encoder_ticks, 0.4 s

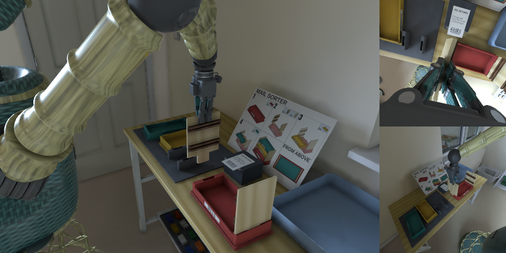R joints 144 28 44 113 -49 -64 56, 644 -91 1100, 1 1 -100, -1 -100 -1, 7. Torso joints 601. Camera 186 -883 1522, 40 80 -45, 89 -46 -1
3687,2369,2546,3333,1492,1318,2683,7,601

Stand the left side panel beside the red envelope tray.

3690,2410,2504,3356,1458,1330,2664,0,600
